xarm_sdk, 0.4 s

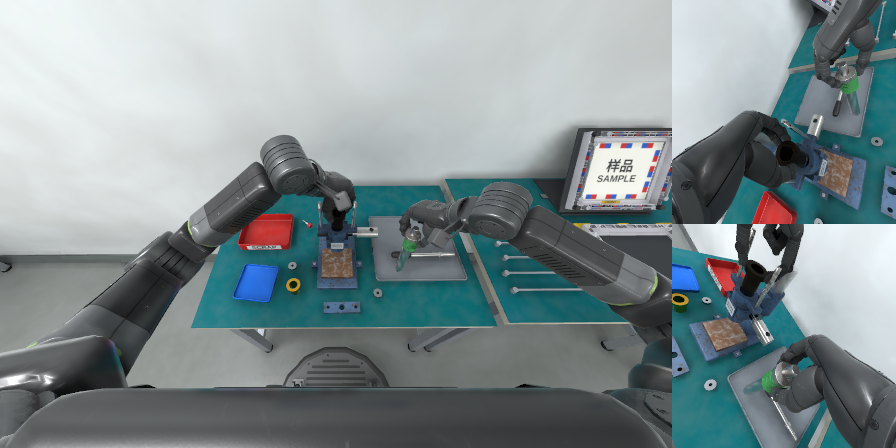R 386 -196 977, 0 0 -100, 86 51 0, 29, tips 15 25 124, 23 69 126, 6 68 126, -10 43 56, -22 42 50. L 429 -5 1023, 0 0 -100, -75 67 0, 33, tips 15 -23 124, 24 -71 125, 6 -72 125, -10 -43 56, -22 -42 51. Base. Head 0 52. Camera 70 -2 1444, 61 0 -79, 0 -100 0
right.set_servo_cartesian([386.0, -196.1, 977.3, -179.9, 0.0, 120.4])
right.set_gripper_position(253)
right.move_thumb(14.6, 24.7, 124.3)
right.move_index(23.2, 68.5, 125.8)
right.move_middle(6.0, 68.0, 125.7)
right.move_ring(-10.0, 43.3, 55.6)
right.move_little(-21.9, 42.0, 50.4)
left.set_servo_cartesian([428.5, -5.2, 1022.8, 179.9, 0.1, -131.7])
left.set_gripper_position(296)
left.move_thumb(15.3, -23.2, 124.3)
left.move_index(24.0, -71.3, 125.1)
left.move_middle(5.7, -72.0, 125.2)
left.move_ring(-10.0, -43.2, 55.8)
left.move_little(-21.9, -41.9, 50.7)
base.move(0.0, 0.0, 0.0)
head.move(-0.1, 52.0)

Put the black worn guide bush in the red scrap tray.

right.set_servo_cartesian([385.9, -196.1, 979.4, -180.0, 0.0, 120.4])
right.set_gripper_position(122)
right.move_thumb(16.8, 54.6, 113.4)
right.move_index(20.8, 50.9, 120.5)
right.move_middle(6.0, 54.2, 119.8)
right.move_ring(-10.1, 43.6, 55.4)
right.move_little(-21.5, 42.0, 50.4)
left.set_servo_cartesian([428.3, -4.7, 1046.8, 180.0, 0.2, -131.7])
left.set_gripper_position(164)
left.move_thumb(16.8, -44.4, 118.4)
left.move_index(22.8, -62.1, 123.1)
left.move_middle(5.6, -61.7, 121.5)
left.move_ring(-10.4, -42.8, 55.8)
left.move_little(-21.2, -41.2, 51.2)
base.move(-0.1, 0.0, 0.0)
